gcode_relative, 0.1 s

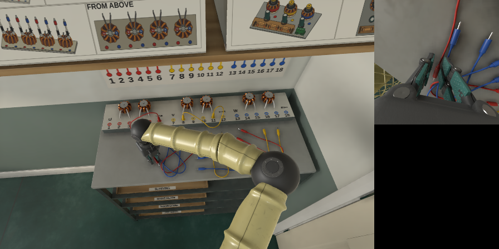R 692 34 26, 0 0 -100, 75 -67 0, 22. Base. Camera 302 -233 965, 53 13 -84, 20 -98 -3

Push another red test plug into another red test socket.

G91 G1 X-2.2 Y2.2 Z-0.1
